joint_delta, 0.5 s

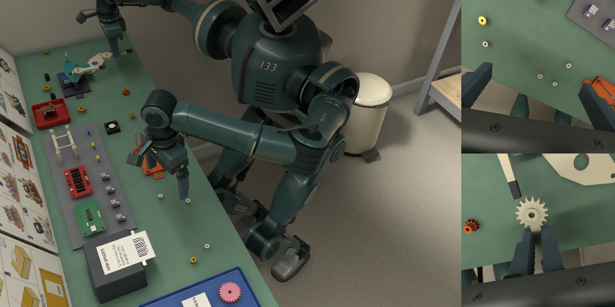R joints -50 73 74 118 -88 114 31, 270 -486 902, 1 1 -100, -30 -95 -1, 10. L joints 109 28 -89 79 -75 103 -127, 507 134 991, 0 0 -100, 0 -100 0, 110. Torso joints 258. Base. Camera 898 772 1839, -47 -51 -72, -75 66 2

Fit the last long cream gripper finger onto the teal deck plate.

R482660441286499416420496 L500500500501500499501500 B500500500
